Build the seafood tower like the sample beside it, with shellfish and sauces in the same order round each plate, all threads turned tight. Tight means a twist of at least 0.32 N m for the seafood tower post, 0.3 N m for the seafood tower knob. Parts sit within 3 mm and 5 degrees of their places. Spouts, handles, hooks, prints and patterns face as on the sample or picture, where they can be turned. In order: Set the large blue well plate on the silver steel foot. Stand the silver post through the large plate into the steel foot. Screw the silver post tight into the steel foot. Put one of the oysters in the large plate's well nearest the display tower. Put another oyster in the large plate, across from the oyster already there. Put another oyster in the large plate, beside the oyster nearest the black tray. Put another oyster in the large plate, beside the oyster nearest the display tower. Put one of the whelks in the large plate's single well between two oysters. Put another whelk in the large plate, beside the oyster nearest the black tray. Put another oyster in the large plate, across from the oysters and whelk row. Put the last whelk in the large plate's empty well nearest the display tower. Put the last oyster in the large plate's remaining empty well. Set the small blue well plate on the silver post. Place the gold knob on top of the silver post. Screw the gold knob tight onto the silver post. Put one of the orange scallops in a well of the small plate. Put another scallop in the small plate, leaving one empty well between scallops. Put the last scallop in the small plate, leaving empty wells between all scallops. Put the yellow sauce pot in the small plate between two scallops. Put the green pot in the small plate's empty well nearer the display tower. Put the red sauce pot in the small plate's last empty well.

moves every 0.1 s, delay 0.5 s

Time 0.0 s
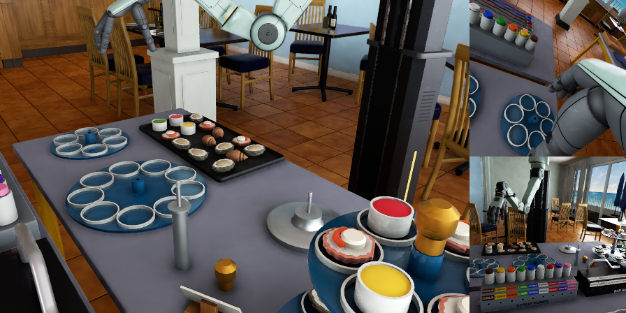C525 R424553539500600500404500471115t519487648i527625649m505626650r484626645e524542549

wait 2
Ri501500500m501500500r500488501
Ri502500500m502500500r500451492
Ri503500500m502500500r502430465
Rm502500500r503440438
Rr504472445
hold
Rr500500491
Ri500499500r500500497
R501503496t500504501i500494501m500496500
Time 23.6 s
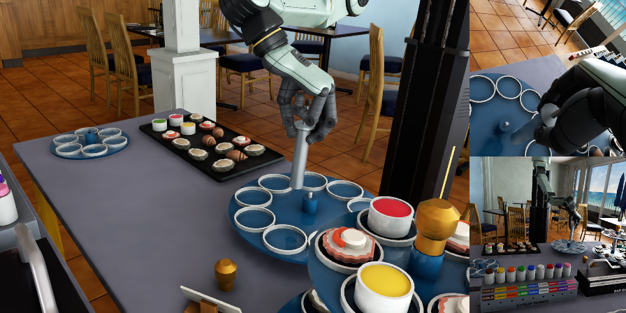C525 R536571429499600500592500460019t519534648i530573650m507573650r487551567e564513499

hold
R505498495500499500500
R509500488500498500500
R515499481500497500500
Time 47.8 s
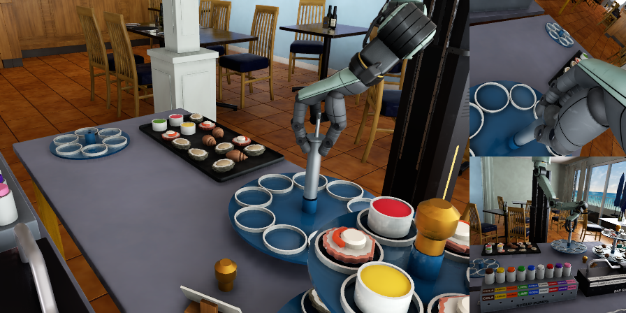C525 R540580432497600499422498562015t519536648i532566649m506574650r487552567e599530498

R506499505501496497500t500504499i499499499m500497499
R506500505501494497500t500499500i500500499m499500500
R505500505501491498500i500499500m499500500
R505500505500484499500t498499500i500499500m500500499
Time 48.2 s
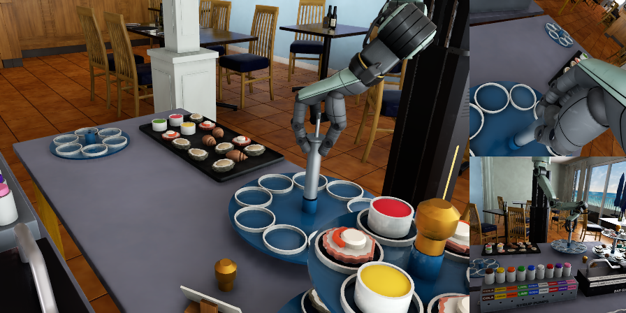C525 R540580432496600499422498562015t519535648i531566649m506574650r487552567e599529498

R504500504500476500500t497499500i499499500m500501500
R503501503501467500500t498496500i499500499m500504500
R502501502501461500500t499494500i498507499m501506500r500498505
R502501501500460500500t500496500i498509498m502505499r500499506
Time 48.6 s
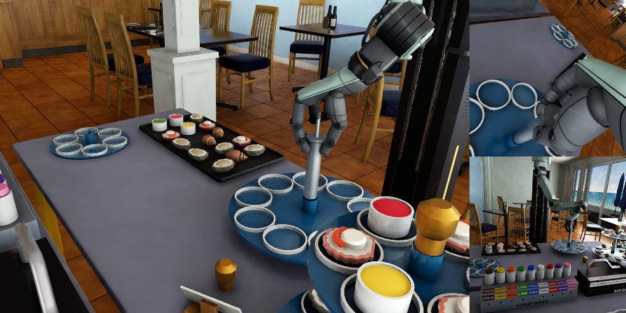C525 R541580433499600500418500557019t521534648i532569649m506575651r487552567e600531499

R502501501500462500500t501500501i498508499r500499506
R501500500500463500500t501502501r500499506
R500500500500465500500i500500501m501500500r500498505
R500500500500466500500r500498505
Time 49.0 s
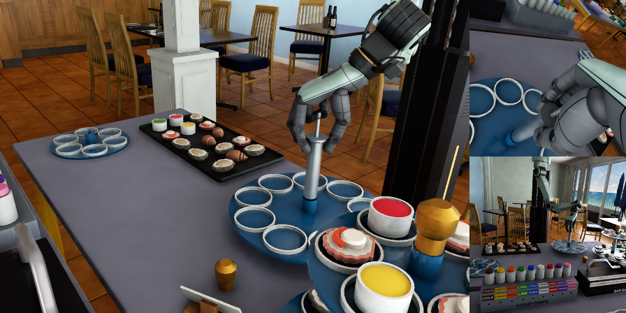C525 R541579433500600500402500519025t519531648i533574650m506578651r487552568e603538509

R500501500500466500500t500501500
R500500500499467500500
R500500500499468500500
R500501500500467500500
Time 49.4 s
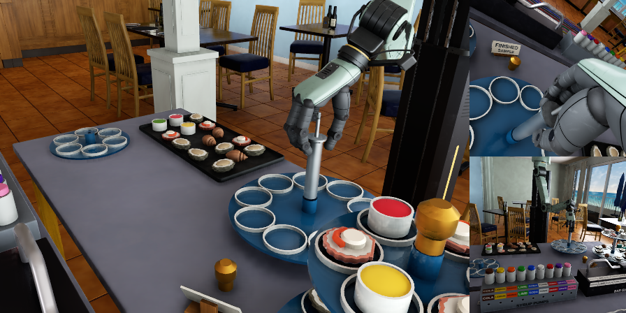C525 R542580433500600500407500462033t519530649i530583649m507582650r487550576e605544522

R499500500500467500500
R499500500500467499500
R500500500500466499500
R500500500500465500500
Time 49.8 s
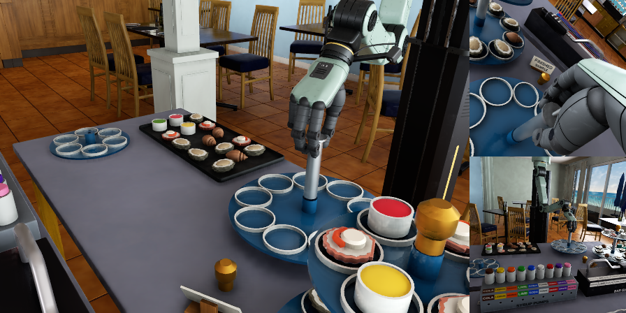C525 R542580433500600500437500422031t520531649i531581650m508581650r487548580e603546529

R500500500500464500500
R500500500500463499500
R500500500500461499500
R499499500501461499500
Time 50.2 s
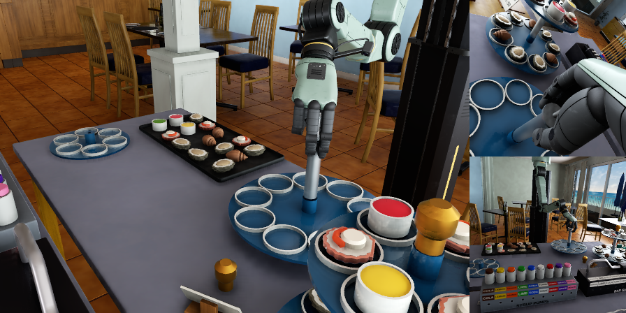C525 R542580433499600500483500401031t520531649i531581650m508581650r487548580e597545528

R499499500501461500500
R500499500501461500500
R501499500501463499500
R501499500500465499500
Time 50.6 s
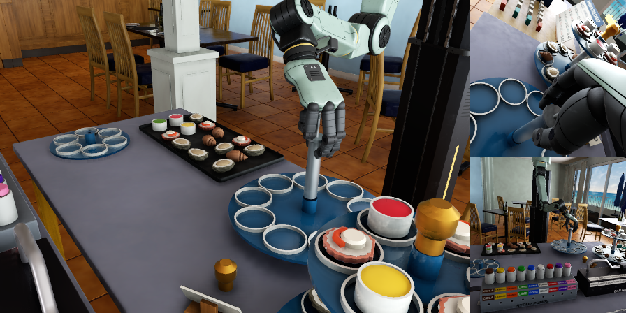C525 R542580433499600499539500408031t520531649i531581650m508581650r487548580e587539521

R500500500500468500500
R500499500501472500500
R501499500501479500500
R500499500500489501500
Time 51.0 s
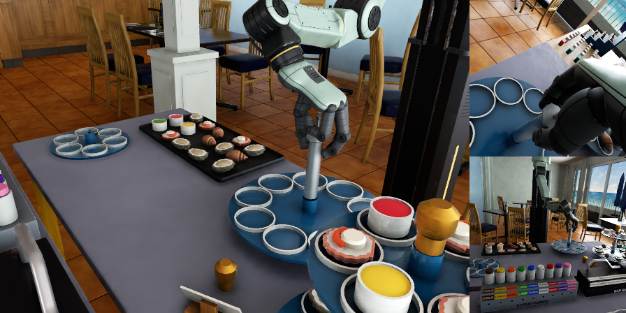C525 R542580433499600500584500446031t520531649i531581650m508581650r487548580e575527509

Rt498501499
hold
hold
R500500499501502500500t499500500i500498500m500498500
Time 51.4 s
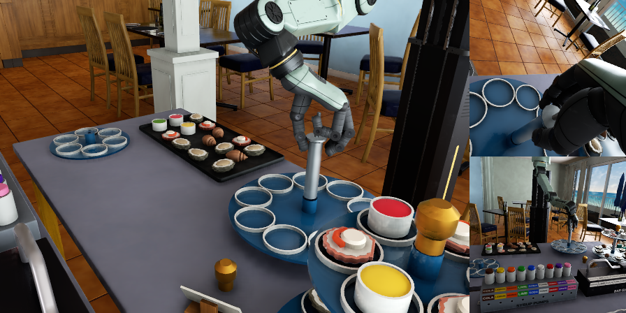C525 R542580434500600500599500489032t520530649i531581650m508581650r487548580e567512497

R500500499500504500500i500496500m500495500
R500500500500507500500t500499500i500496500
R501500501500510500500i500496500m500495500
R500500501500518500500i500496500m500495500
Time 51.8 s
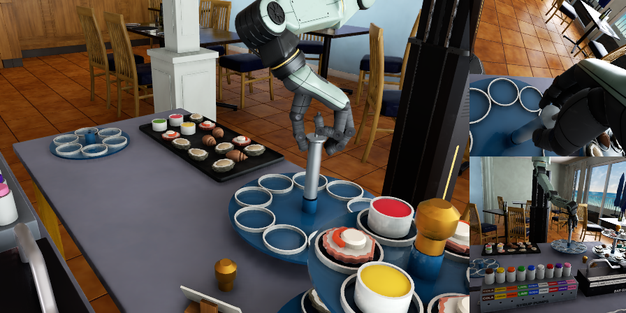C525 R542580434500600499600500495032t519530649i531581650m508581650r487548580e567508494

R500500500500528500500i500496500m500495500
R500500501500533500500i500496500m500495500
R500501501499535500500i500496500m500500499
R499501500499536500500i500496500m500500499
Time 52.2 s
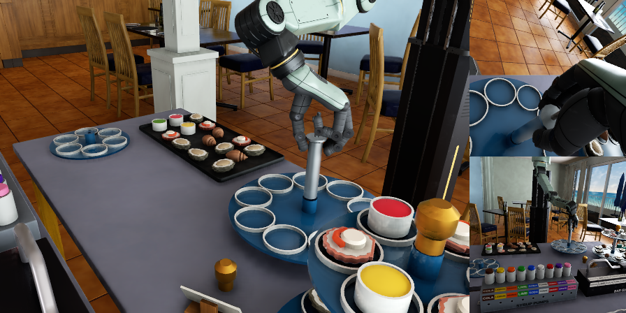C525 R542580433500600500599500487028t519530649i531578650m508577650r487548580e567510496

R499501500499539500500i500495500
R499500500499541500500i500495500m500499500
R499500501500540500500t501510498i499497498m499495498r500500499
R498501500500538500500t502524494i498491496m499488495r500500497
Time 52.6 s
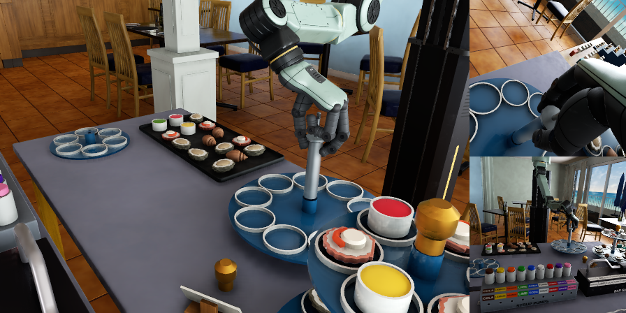C525 R542579433500600501585501447024t519529648i531573650m508573651r487548580e572522505

R498501500500538501500t504536488i497485493m499481491r500500496
R498500501500536501500t503534487i497484493m499480491
R498500501500534501500t503534487i496482493m498478490r500500497
R498500501500533501500m498477490r500500497
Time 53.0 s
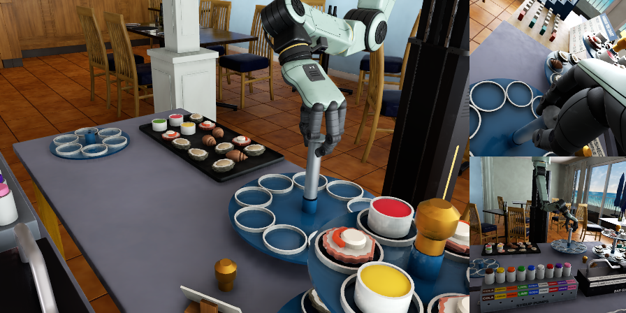C525 R543579433500600500539500408024t519530648i531569650m509576651r487548580e583536518

R498500502500532501500r500500497
R498500503501532500500r500501497
R498501503501532500500r500501497
R498501503501532500500
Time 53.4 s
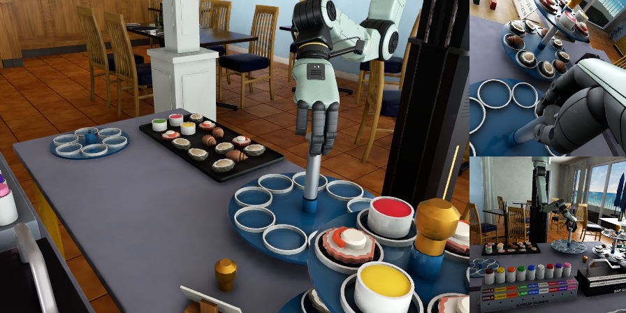C525 R543580433501600500484500401016t521537647i531568649m509576650r487548576e595544527

R499501504502532500500t502533487r500501497
R499501504502533500500
R499501505502534500500
R500501505501535499500r500502499
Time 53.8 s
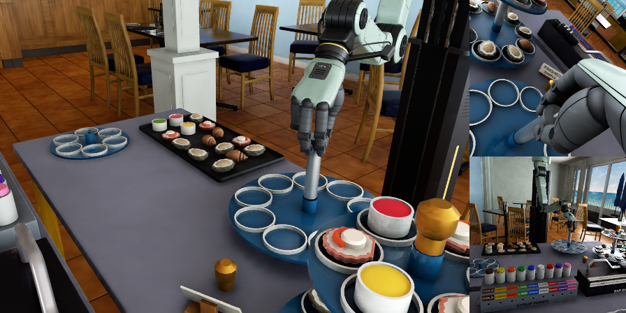C525 R542580432500600499439499421016t521537648i531568650m509576651r487549572e602546529

R500501506501537499500
R501501506502538499500
R501501506502540499500
R502501506502541498500
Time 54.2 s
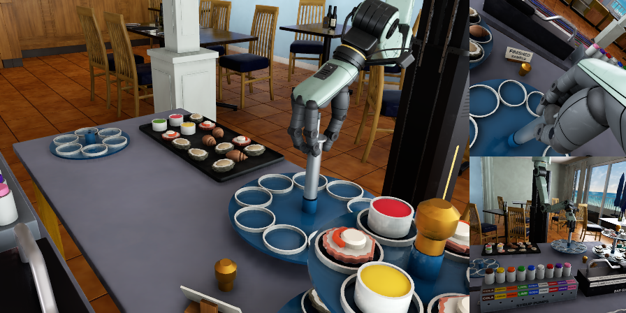C525 R542580432499600498408499460016t521537648i531568650m509576651r487550569e605545525

R503501506502535498500
R504501506502527499500
R504500506501516499500
R504500506501506498500t500533487
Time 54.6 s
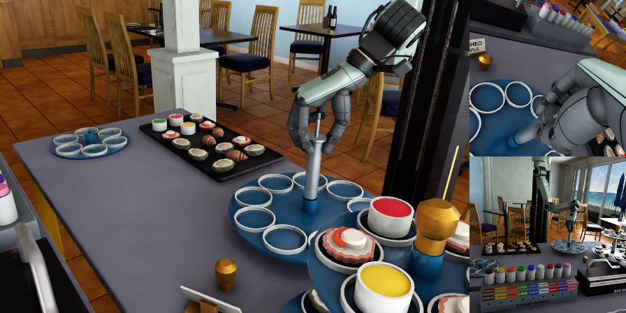C525 R541580432499600498401499516016t522537648i531568650m510576651r487552568e604540514

hold
hold
R501498502500500500500
hold
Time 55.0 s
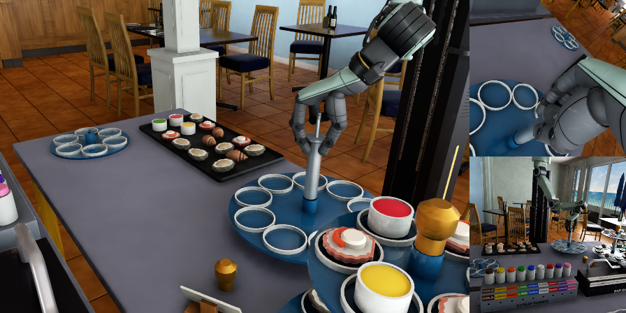C525 R541580432498600499420499560016t522537648i531568650m509576651r487552568e600531499

hold
hold
R500499501500500500500
Rt499533486
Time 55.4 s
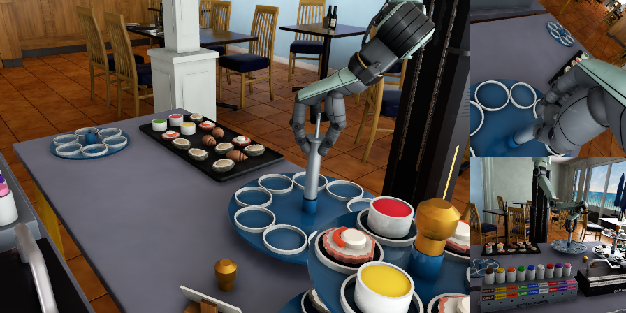C525 R540580432498600499421499562016t522537648i531568650m509576651r487552568e599530498

R501499501
hold
R500500501500500500500
hold
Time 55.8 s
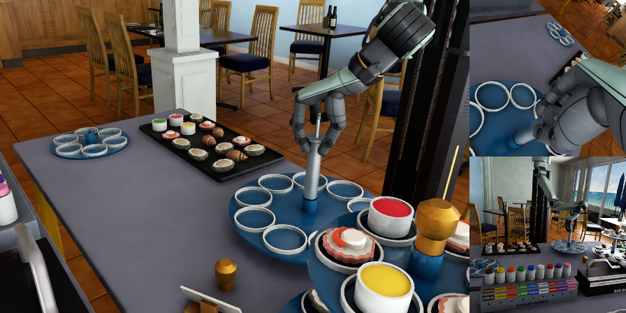C525 R540580432498600499422499562016t521537648i531568650m509575651r487552568e599529498

Ri497484493
hold
Rt500530489i497486494m498480491
R502500502500498499500t500514496i499494498m499491497
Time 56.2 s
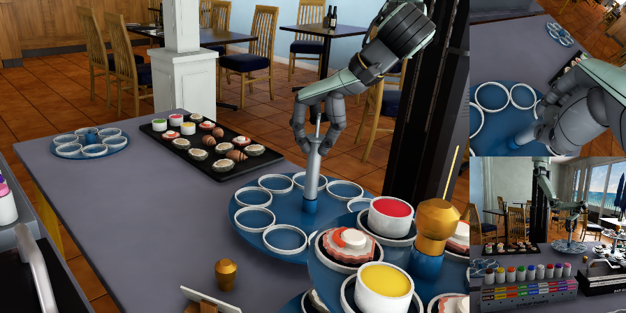C525 R540580432497600499422498562016t520536648i530567649m509575651r487552568e599529497

R505500505500496498500t500499500i499500500m500499500
R506500506501495497500i500501500m500501500
R505501505501494498500
R505501505501487499500t498500499i499499499m500500499
R504501504500478500500t498498499i499500499m500501499
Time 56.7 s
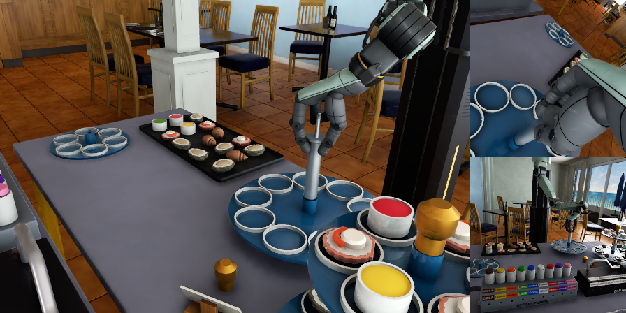C525 R540580432497600499422498562016t520536648i531567649m509575651r487552568e599529497

R503501504500470500500t497494500i499504499m500506499r500499502
R502501503501463500500t498493501i499509499r500498506
R502501502501460500500t499496501i499510499m499504500r500497508
R501500501500461500500t500500501i499508499m499500500r500498508
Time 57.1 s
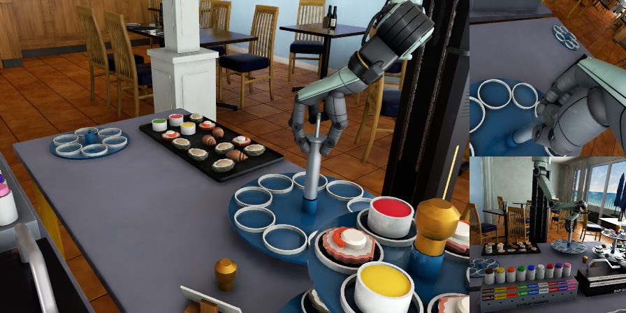C525 R541580433499600500416500554020t522534648i532570650m509577651r487552568e600531499

R500500500499462500500t500503501i500503501r500499506
R500500500499464500500i500499501
R500500500500466500500i500497501m500499500
R500500500500467500500
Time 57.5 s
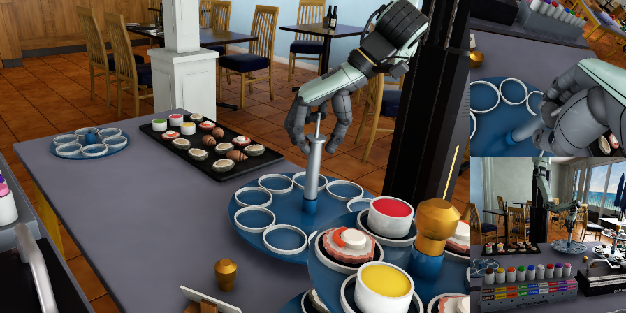C525 R542580433500600500400500509033t520528648i531578649m509583650r487550572e603539511

R500500500500467500500r500500501
R500500500499467500500
R500501501499467500500
R500501501500467500500
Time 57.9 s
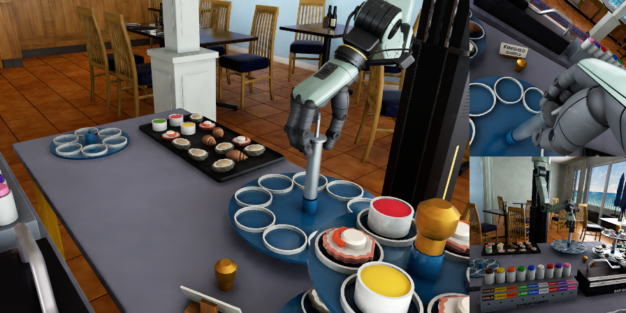C525 R542580433500600500411500454033t520530649i531583650m508582650r487549579e605545524

R500500500500467499500
R499499499500467499500
R499500500500466500500
R500500500500464500500
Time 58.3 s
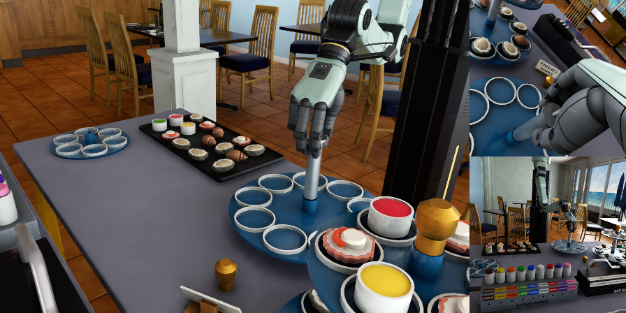C525 R542580433499600500445500417031t520531649i530581650m508581650r487549580e603546529

R500500500500463499500
R500499500500462499500
R499499500500461499500
R500500500501461499500
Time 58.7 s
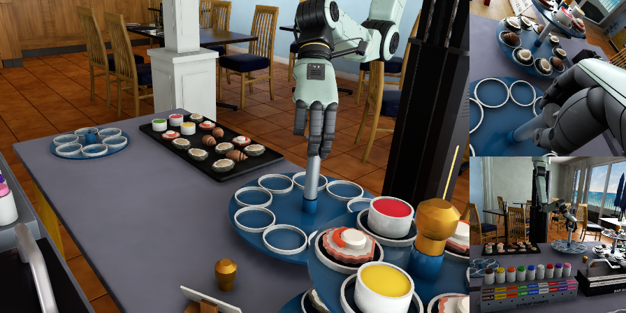C525 R542580433499600500492500400031t520531649i530581650m508581650r487549580e596544527

R500500500501461500500
R500499500500463500500
R501499500500465500500
R500499500501467500500
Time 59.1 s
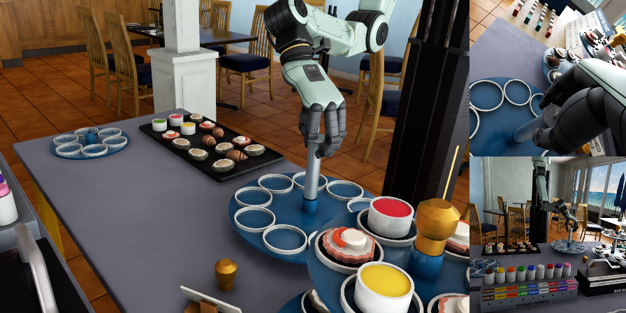C525 R542580433499600500548500412031t520531649i530581650m508581650r487549580e584537520

R500499500501471500500
R500499500501476500500
R500499500501486500500
R500499500500495500500
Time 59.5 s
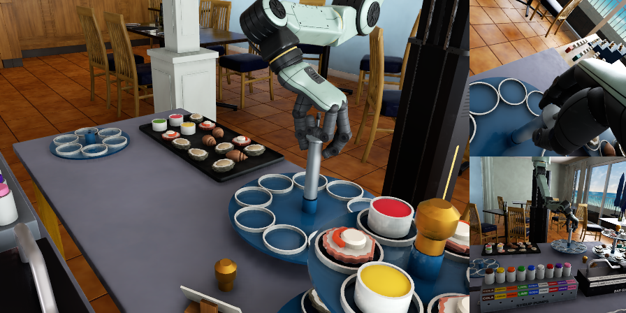C525 R542580433500600499589500454031t520531649i530581650m508581650r487549580e573524507

Rt499501499
hold
Ri500498500m500499500
R500500499500502500500t499500500i500495500m500495500
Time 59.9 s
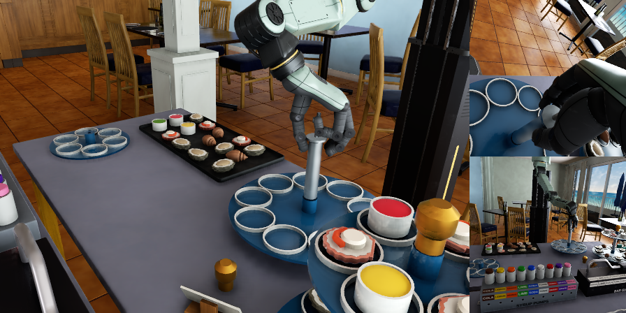C525 R542580434500600500600500493032t520530649i530581650m508581650r487549580e567510495

R500500499500504500500t500499500i500494500
R500500500500506501500i500494500m500495500
R500500500500508501500i500494500m500495500
R500500500500516500500i500494500m500495500
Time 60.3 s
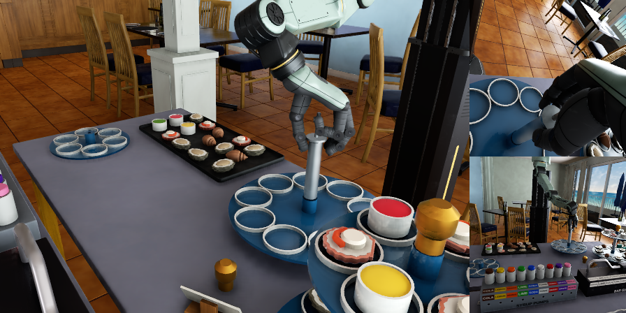C525 R542580434500600500600500495031t520530648i530581650m508581650r487549580e566508494

R500500500500525499500i500494500m500495500
R500500501500531500500t500502500i500498499m500499499
R499500501499534500500t501517497i499492497m499493497r500500498
R499501500499536500500t503531491i497486494m499486493r500500496
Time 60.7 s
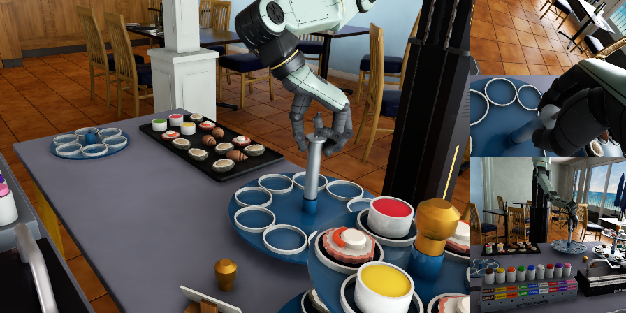C525 R542580433499600500599501488026t520530648i530574650m508576650r487549580e567510495

R499500500500538500500t504537486i497482492m499481490
R500500500499541500500m499480490r500500496
R500500500499541500500t504535486i496480492m498478490r500500497
R500500501500539500500r500500497
